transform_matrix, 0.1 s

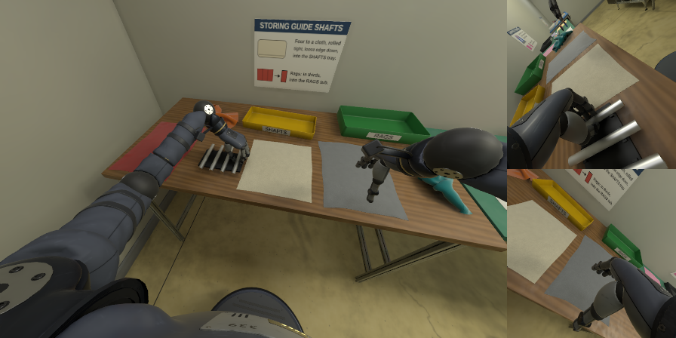R 472 -223 1002, 0 0 -100, 100 0 0, 96, tips 15 -12 123, 21 106 124, 4 106 125, -13 107 122, -28 104 102. L 596 186 873, 0 0 -100, -2 100 0, 10, tips 16 -36 123, 21 -61 125, 4 -62 124, -13 -61 121, -27 -61 109. Base. Head 12 48. Camera 127 17 1364, 65 14 -74, 21 -98 0
right matrix: 0.000 1.000 0.000 0.472 1.000 0.000 0.000 -0.223 0.000 0.000 -1.000 1.002; gripper: 0.096; thumb: 0.015 -0.012 0.123; index: 0.021 0.106 0.124; middle: 0.004 0.106 0.125; ring: -0.013 0.107 0.122; little: -0.028 0.104 0.102
left matrix: -1.000 -0.015 0.000 0.596 -0.015 1.000 0.003 0.186 0.000 0.003 -1.000 0.873; gripper: 0.010; thumb: 0.016 -0.036 0.123; index: 0.021 -0.061 0.125; middle: 0.004 -0.062 0.124; ring: -0.013 -0.061 0.121; little: -0.027 -0.061 0.109
base: 0.000 0.000 0.000
head: 0.212 0.837

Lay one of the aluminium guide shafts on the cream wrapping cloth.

left matrix: -1.000 -0.017 -0.001 0.596 -0.017 1.000 0.003 0.186 0.001 0.003 -1.000 0.872; gripper: 0.000; thumb: 0.018 -0.062 0.111; index: 0.020 -0.045 0.119; middle: 0.004 -0.055 0.122; ring: -0.013 -0.059 0.120; little: -0.027 -0.059 0.109
